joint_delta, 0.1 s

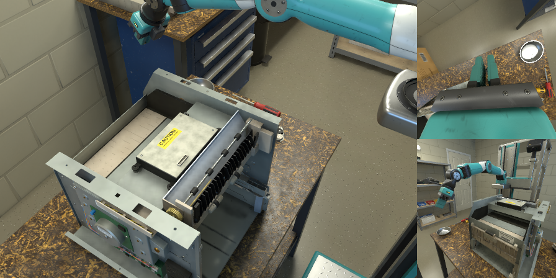R joints -8 76 35 10 38 13, 974 -43 321, 52 -7 -85, -23 -97 -6, 8. Torso joints 904. Camera 278 664 941, 38 -57 -73, -83 -55 0

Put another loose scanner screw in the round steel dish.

R523533533514434499492
